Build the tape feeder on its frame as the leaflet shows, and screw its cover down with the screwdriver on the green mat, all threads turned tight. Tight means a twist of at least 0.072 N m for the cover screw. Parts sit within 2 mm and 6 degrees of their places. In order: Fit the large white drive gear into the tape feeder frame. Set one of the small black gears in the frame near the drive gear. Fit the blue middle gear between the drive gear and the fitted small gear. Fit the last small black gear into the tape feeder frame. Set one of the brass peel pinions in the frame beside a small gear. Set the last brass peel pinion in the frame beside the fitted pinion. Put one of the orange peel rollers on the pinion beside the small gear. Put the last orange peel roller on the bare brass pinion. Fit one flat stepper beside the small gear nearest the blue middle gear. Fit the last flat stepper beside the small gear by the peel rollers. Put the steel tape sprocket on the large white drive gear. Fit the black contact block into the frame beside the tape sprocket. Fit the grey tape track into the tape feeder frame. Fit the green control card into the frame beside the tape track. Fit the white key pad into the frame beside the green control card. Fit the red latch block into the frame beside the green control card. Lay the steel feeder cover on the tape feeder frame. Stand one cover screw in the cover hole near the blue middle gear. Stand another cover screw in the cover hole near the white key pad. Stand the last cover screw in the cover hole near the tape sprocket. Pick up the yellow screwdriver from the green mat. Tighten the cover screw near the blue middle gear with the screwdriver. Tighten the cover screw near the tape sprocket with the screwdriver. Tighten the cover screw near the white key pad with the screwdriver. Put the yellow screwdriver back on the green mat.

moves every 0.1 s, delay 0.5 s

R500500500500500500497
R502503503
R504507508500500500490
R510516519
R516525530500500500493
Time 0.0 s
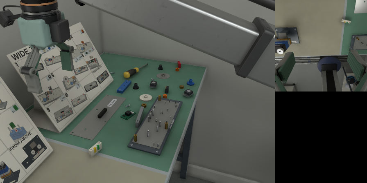C530 R458563368500600500535500594096e481514363

R521533540
R524538545500500500492
R526540548
R526541549500500500493
R526541549
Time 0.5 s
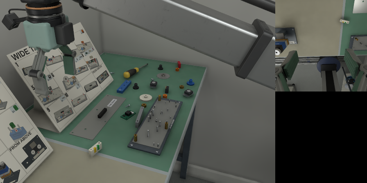C530 R461567373500600500535500594078e484518367

R526541549500500500492
R526541549
R526541549500500500493
R526541549
R526541549501500500493
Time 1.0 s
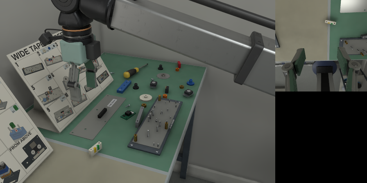C530 R471583392500600500535500594063e493532384

R526541548
R526541548500500500493
R526540548500500500500
R525539547
R522533540
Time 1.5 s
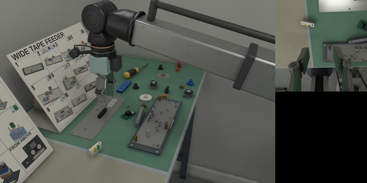C530 R480598410500600499535501594043e501544398

R517525530
R510516519
R505508509500500500497
hold
hold
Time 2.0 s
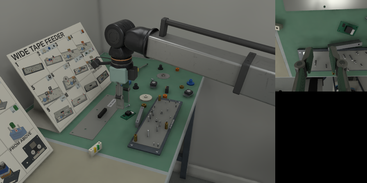C530 R491615430500600499535501594032e511559416

hold
hold
R500500500
hold
hold
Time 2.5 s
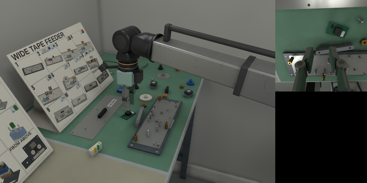C530 R494620436500600499535501594028e515565423

B500499500
B500491500
B500477500
B500462500
R501500502500500500500 B499450500
R500500501 B499443500
B500440500
B500443500
B500450500
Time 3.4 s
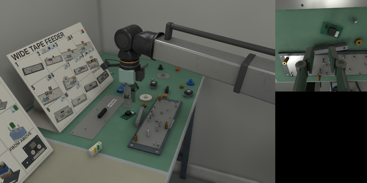C530 R496620442500600500535500594029e516565426

B500461500
B499474500
hold
hold
hold
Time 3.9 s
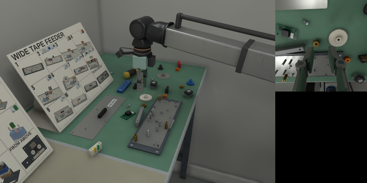C530 R508620473500600500535500594029e528565459

hold
hold
hold
R500502500
R500505500
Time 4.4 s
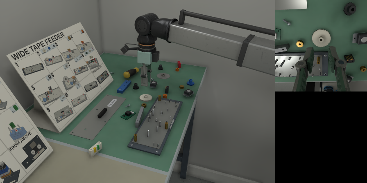C530 R510620478500600500535500594029e531565465

R500511500
R500516501
R500521501
R500524501
R500524500
R500522500
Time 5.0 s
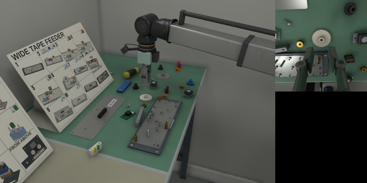C530 R510621479500600500535500594029e531566465

R500520500
R500518500
R500514500
R500509500
R500505500
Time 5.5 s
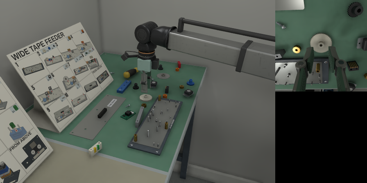C530 R510629479500600500535500594029e531573465

hold
hold
R500500500500500500481
hold
hold
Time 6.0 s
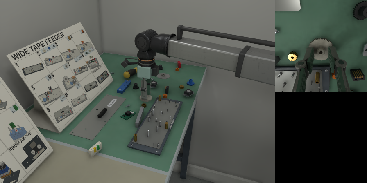C530 R510636479500600500535500594029e531579465

hold
hold
hold
hold
R500500500500500500490
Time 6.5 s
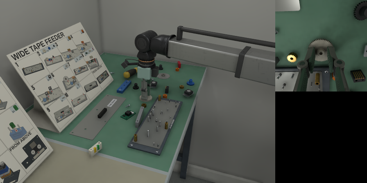C530 R510636479500600500535500594015e531579465

hold
hold
hold
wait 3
R500496500
R500490500
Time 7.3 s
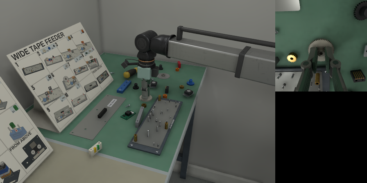C530 R510636479500600500535500594014e531579465

R500479500
R500471497
R500468485
R500471469
R500480451
R500488439
R501496432
R500499428
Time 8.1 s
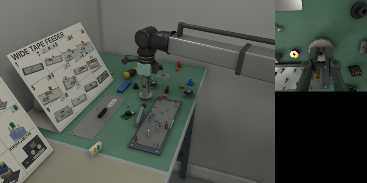C530 R510631479500600500535500594014e531575465

R500500427
R500500427
R500500428
R500500429
R500501433
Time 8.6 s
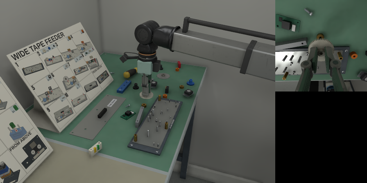C530 R510623460500600500535500594014e532568448

R500503440
R500505459
R500506478
hold
hold
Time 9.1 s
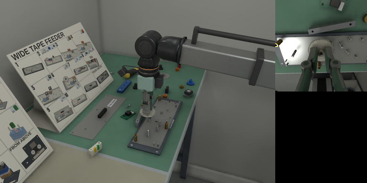C530 R510623430500600500535500594014e533568421

R500501499
hold
hold
hold
hold
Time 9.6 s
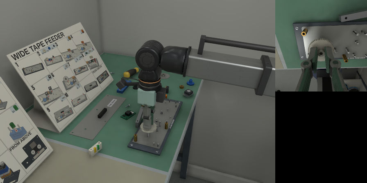C530 R510625414500600500535500594014e534569407

R499501500
R499502500
R499504500
R500506500
R500507500
R500507500
R500507500
R500507500
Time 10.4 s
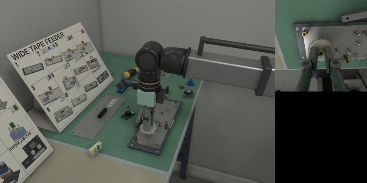C530 R510625414500600500535500594014e534570407

R500507500
R500507500
R500507500
R500507500
R500507500
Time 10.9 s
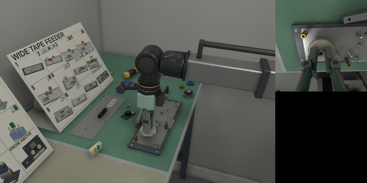C530 R510628414500600500535500594014e534572407

R500507500
R500507500
R500506500
R500504500
hold
